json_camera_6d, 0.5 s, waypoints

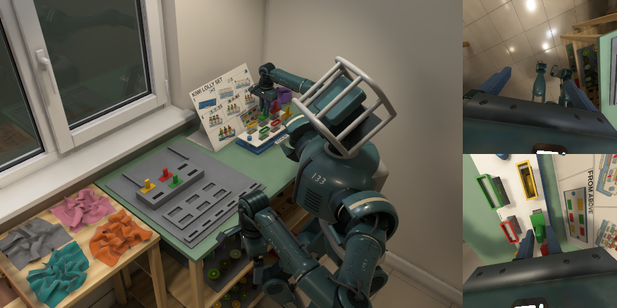R 160 -211 1960, -1 80 60, -73 -42 54, 24. L 53 289 1092, -1 80 60, -24 -58 78, 110. Base. Camera 1136, 0 -80 -60
{"right": {"position": [0.160, -0.211, 1.960], "rotation": [-0.686, 0.431, -0.586, -0.727, -0.419, 0.544], "gripper": 0.024}, "left": {"position": [0.053, 0.289, 1.092], "rotation": [-0.971, 0.138, -0.193, -0.237, -0.584, 0.776], "gripper": 0.110}, "base": [0.000, 0.000, 0.000]}

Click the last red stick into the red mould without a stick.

{"right": {"position": [0.128, -0.235, 1.904], "rotation": [-0.686, 0.432, -0.585, -0.727, -0.419, 0.544], "gripper": 0.024}, "left": {"position": [0.053, 0.289, 1.092], "rotation": [-0.971, 0.138, -0.193, -0.237, -0.584, 0.776], "gripper": 0.110}, "base": [0.000, 0.000, 0.000]}
